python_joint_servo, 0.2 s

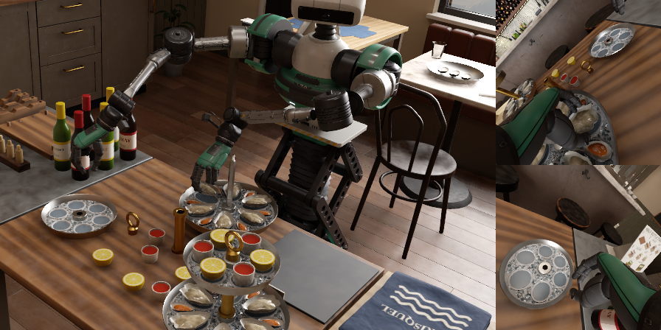R joints 91 44 -107 63 -117 52 -116, 659 -370 137, -1 0 -100, 87 -50 -1, 16, tips 15 31 124, 24 62 125, 7 62 125, -10 40 66, -21 39 60. L joints 91 6 -112 97 46 -74 105, 441 -97 108, 0 0 -100, -100 1 0, 49, tips 15 -13 124, 24 -78 126, 6 -76 125, -10 -41 60, -22 -40 54. Torso joints 323. Base. Camera 1738 945 1061, -73 -50 -46, -60 79 9
right.servo_j([1.583, 0.764, -1.867, 1.098, -2.043, 0.909, -2.017])
right.gripper.move(0.016)
right.move_thumb(0.015, 0.031, 0.124)
right.move_index(0.024, 0.062, 0.125)
right.move_middle(0.007, 0.062, 0.125)
right.move_ring(-0.010, 0.040, 0.066)
right.move_little(-0.021, 0.039, 0.060)
left.servo_j([1.591, 0.105, -1.947, 1.693, 0.811, -1.295, 1.826])
left.gripper.move(0.049)
left.move_thumb(0.015, -0.013, 0.124)
left.move_index(0.024, -0.078, 0.126)
left.move_middle(0.006, -0.076, 0.125)
left.move_ring(-0.010, -0.041, 0.060)
left.move_little(-0.022, -0.040, 0.054)
torso.move(0.323)
base.move(0.000, 0.000, 0.000)

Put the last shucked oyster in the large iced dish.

right.servo_j([1.583, 0.764, -1.867, 1.099, -2.043, 0.909, -2.017])
right.move_little(-0.021, 0.039, 0.059)
left.servo_j([1.591, 0.106, -1.947, 1.692, 0.811, -1.294, 1.824])
left.gripper.move(0.035)
left.move_thumb(0.016, -0.018, 0.123)
left.move_index(0.024, -0.076, 0.125)
left.move_middle(0.006, -0.074, 0.125)
left.move_little(-0.021, -0.040, 0.055)
